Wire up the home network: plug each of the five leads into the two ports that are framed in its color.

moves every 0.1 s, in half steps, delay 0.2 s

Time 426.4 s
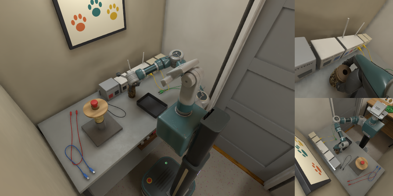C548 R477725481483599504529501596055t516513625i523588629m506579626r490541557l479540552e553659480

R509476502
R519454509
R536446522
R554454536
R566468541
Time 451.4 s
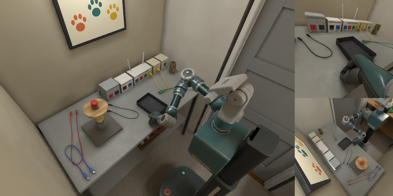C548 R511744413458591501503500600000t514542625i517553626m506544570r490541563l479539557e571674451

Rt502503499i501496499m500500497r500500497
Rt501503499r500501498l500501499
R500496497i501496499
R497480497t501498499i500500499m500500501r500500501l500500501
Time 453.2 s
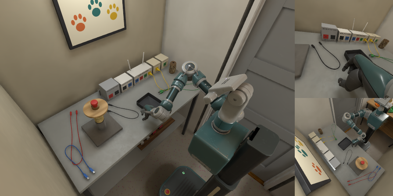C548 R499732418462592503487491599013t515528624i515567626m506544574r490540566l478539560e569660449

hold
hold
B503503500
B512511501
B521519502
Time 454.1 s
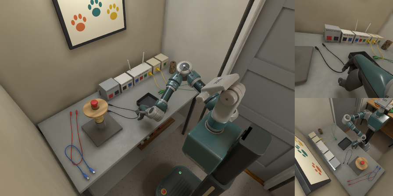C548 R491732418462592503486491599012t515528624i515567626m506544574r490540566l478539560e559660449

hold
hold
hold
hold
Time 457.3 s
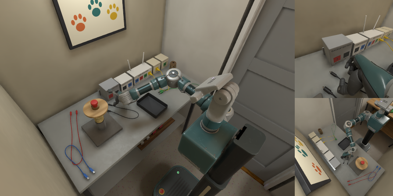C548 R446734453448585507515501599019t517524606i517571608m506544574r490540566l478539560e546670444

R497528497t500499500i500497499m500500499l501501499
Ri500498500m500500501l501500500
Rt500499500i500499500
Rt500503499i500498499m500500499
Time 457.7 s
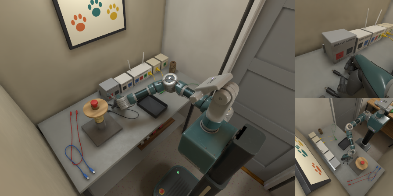C548 R444742454447584509517500599015t517526606i517567607m506544574r490540566l479539559e542676440

Rt500502500i500499500m499500500
Rt500501500m500500499
Rt500503499i500496499m500500499r500500499l500501499
R501496499t500501500i500499500m500500501r499500500l500501500
Ri500501500m500500501r500500501
Rr500500501l500500501
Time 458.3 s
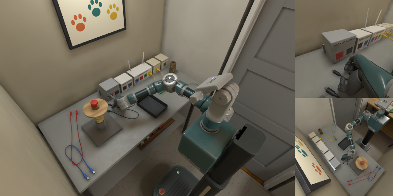C548 R444742454446584509517500599010t517528606i518564607m506543573r490540565l479539559e542676440

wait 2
R499502499
R496504499
R493506499
R492504500
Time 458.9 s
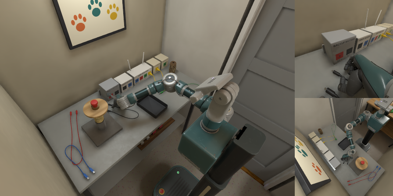C548 R444742454446584509517500599011t517528606i518566607m506543574r490540566l479539560e542676440

R492506500
R492506500
R492506500
R492504500500498500500
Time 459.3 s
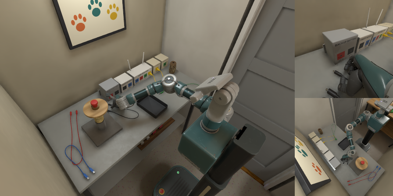C548 R442743455446584509517500599011t517528606i518566607m506543574r490540566l479539560e541677439

R492506500
R492506500
R492506500
R492504500
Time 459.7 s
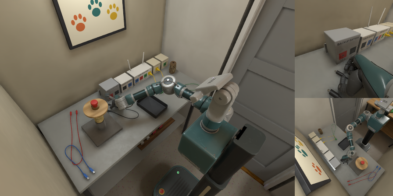C548 R440744455447584509516500599011t517528606i518566607m506543574r490540566l479539560e539679438

R493506502
R494508500
R496510499
R497510497
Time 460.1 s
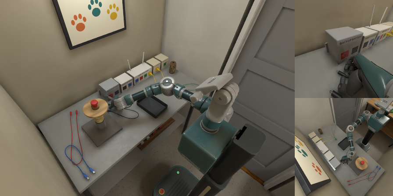C548 R438746456447584508516500599011t517528606i518566607m506543574r490540566l479539560e538680436

R499510499
R499508501
R500506500
R501498499
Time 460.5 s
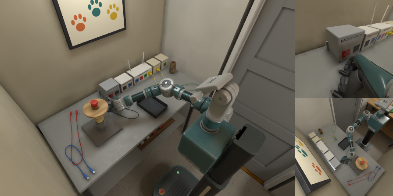C548 R437748456447584508516500599011t517528606i518566607m506543574r490540566l479539560e537682435

hold
Rl500499500
hold
hold
R500500497
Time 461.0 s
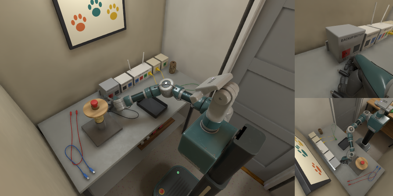C548 R437749456447584509516500599011t517528606i518566607m506543574r490540566l479539560e537682435

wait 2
Rt500501500i500499500
R500502497t500505500i500496500
hold
Ri500495500
Ri500495500
Rt500501500
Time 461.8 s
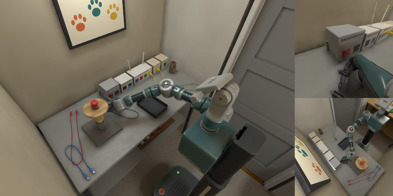C548 R437749456447584509516500599006t517532606i518563608m506543574r490540566l479539560e537682434

Rt500502500i500495500
Rt501500500i500499500
Rt501503498i501496498m500500499r500500499l500501499
Rt501507496i502492495m500500497r500500497l501500497
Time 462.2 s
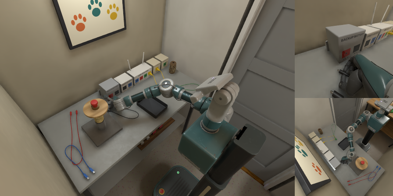C548 R437749456447584509516500599002t517534606i518558608m506543574r490540566l479539560e537682434

Rt501510495i502490494
Rt501511495i502489494m500500497r500500497l501501497
Rm500500497r500500497l501500497
Rm500500497r500500497
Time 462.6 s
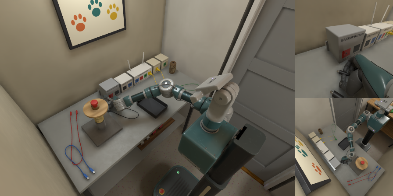C548 R437749456447584509516500599000t517535605i519557607m506543571r490540564l479539557e537682434

Rm500500497r500500497l500500498
R501498499m500500497r500500497l500500498
R504480498
R506456500499502501500m500500497r500501497l500501498
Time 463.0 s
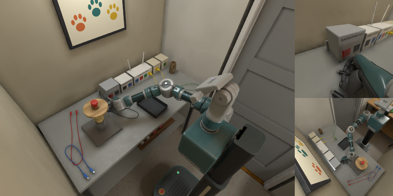C548 R437749456447584509516500599000t517535605i520557608m506543568r490540560l479539554e537682434

R524442506493506505500t501506497i500493496m500500497
R550446513486512506500t501504499i500495498
R568468524479520508500m500501498r499501499l500501499
R571494526475524510500t501505498i501494497
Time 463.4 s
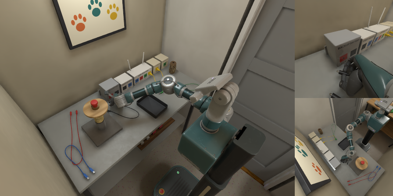C548 R440740457445583507519504598000t517535605i519557608m506544564r490541557l479540552e540678438

R565502527472522510500t501507497i501492496m500501499r500501499l500501499
R555494526471520508500t501505498i501494497r500502499
R544480526469520507500t501504498i501495497
R537474525468520509500
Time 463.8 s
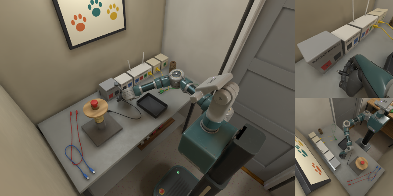C548 R453738462440580503532521592001t517535606i518557608m506545563r490541557l478541551e553675448

R534470525469518510500
R531470525469518510500
R529470524469518513500
R528476523471518514500
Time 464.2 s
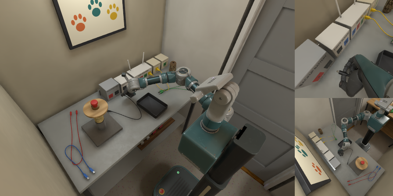C548 R461733468435576494542543580001t517535606i519557608m506545562r490543556l478542551e563674454

R527482524473518518500
R525488523474518520500
R525496523474518520500
R521504522476516521500
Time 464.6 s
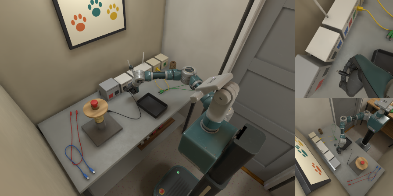C548 R468727474424564488546566559001t517535606i519557608m506545562r490543556l478542551e573675458

R515518522478516524500
R512536522481516524500
R505548521485512519500
R498550517491508510500
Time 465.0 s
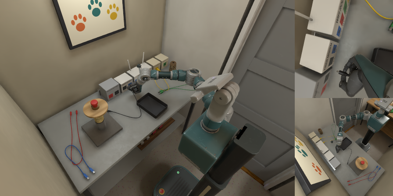C548 R471729479413548488540582541001t517535606i519557608m506545562r490543556l478542551e582681461

R495536509
hold
hold
hold
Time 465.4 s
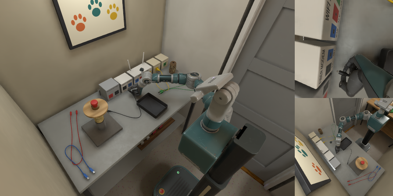C548 R471738483410542490536587534001t517535606i519557608m506545562r490543556l478542551e585687460

R494498503500498500500
R488500508
R483500509500496500500
R485500511
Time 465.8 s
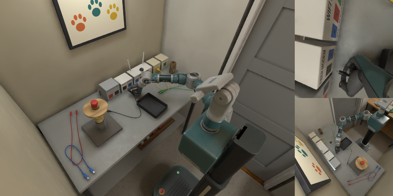C548 R471738483410542489536587534001t517535606i519557608m506545562r490543556l478542551e584688460

R485498511500496500500
R485498511
R489498509
R492498506
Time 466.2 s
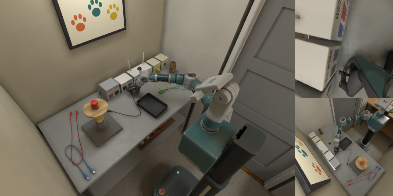C548 R468738486410542487535587535001t517535606i519557608m506545562r490543556l478542551e580688459

R494498503
R494498503
R494498503
R496498502
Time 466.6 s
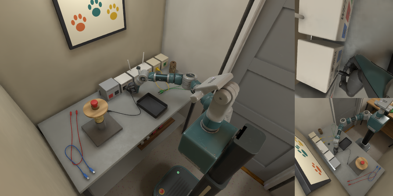C548 R465738488410542487535587535001t517535606i519557608m506545562r490543556l478542551e577688458

R497498500t500505498
Rt500506497i501493496
Rt501507497i502492496
Rt502508496i502491495
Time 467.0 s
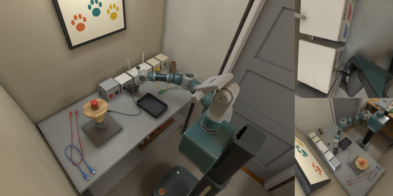C548 R465738489410542487535587535001t516535605i518557608m506545562r490543556l478542551e576688458

Rt502510496i502490494
R496496502t502510495i502489493
R494496503501502501500t502511495i502488493
R494496503506512505500
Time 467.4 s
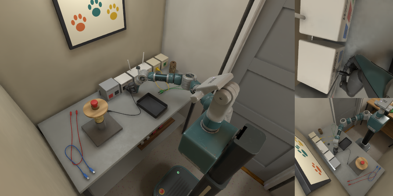C548 R465739489410542487535587535001t516535605i519557608m506545562r490543556l478542551e576688458

R496494499510522509500
R499496499512526511500
R499496499512528511500
R500496500512528511500
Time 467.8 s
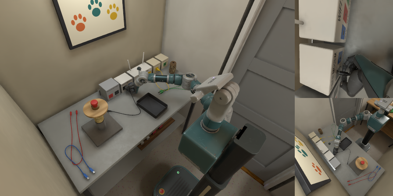C548 R464739490408539498536586535000t515536605i522557608m506545562r490543556l478542551e577688458

R500496500512528511500
R503496500513528512500e496504499
R503496500512528511500
R503496500507518507500
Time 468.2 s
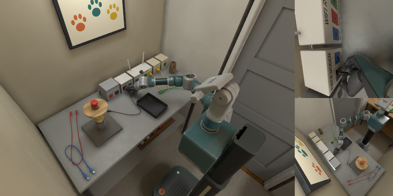C548 R464739490407531519536586535000t515536605i522557609m506545562r490543556l478542551e578689458

hold
R501496501501502501500
hold
hold
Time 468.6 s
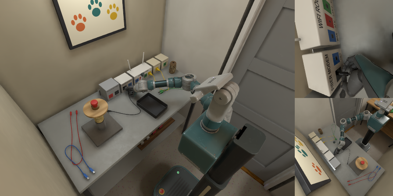C548 R464738490408526530536586536000t515536606i522557609m506545562r490543556l478542551e577690458

R501494499497502497500
R501494499494504495500
R501494499494506495500t504512494i499487492
R501494499494506495500
R499494501
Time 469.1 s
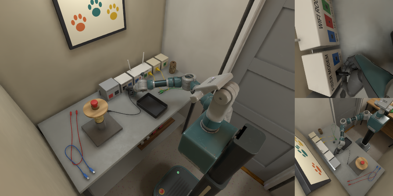C548 R464738491409528530538586533000t515536606i522557609m506545562r490543556l478542551e576689458

R496494504
R496494507
R493496507
R493502505t503508496i499495497
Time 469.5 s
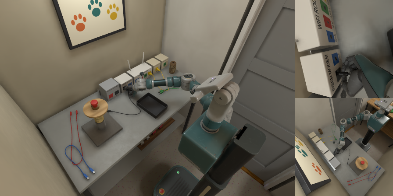C548 R464738490411532532541586530000t515536606i523556609m506545562r490543556l478542551e575689458

R492502503t502505498i498497499m500500501
Rt502506498i499496499r500500501l500500501
R494502497i500495498
Rt502508497i501494497m500500501
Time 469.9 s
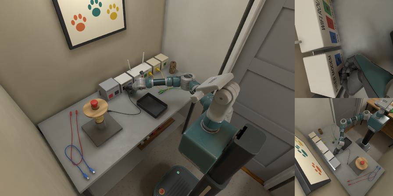C548 R463737493411531532541586530000t516540604i521550605m506545563r490543556l478542551e574688457

Rt503509496i501493496
R500500497i501492496
Rt502510496m500500499r500500499l501500499
Rt503510495
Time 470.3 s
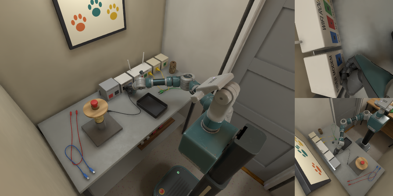C548 R463737493411531533541586530000t517540604i520550606m506545564r490543557l478542552e573689457

Ri502491495l500500499
Rt503511495
R495502493t503510495i502492495
R491506489t502504498i500498498m500500502r500499502l501499502
R488510484t502495500i499508500m500499505r500499504l501498506
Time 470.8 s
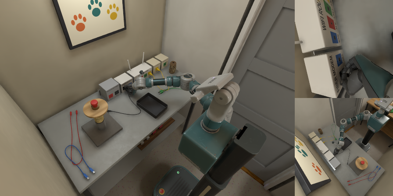C548 R463737494411531532541586530000t516540605i520550606m506545563r490543556l478542551e574688457

R488512484t501490503i498514502m500499510r500498508l501497506
R488510486t500488504l500499506
Rt498488505i498510503r500499505
R495506490t498493501i499503500m500500502l501500502
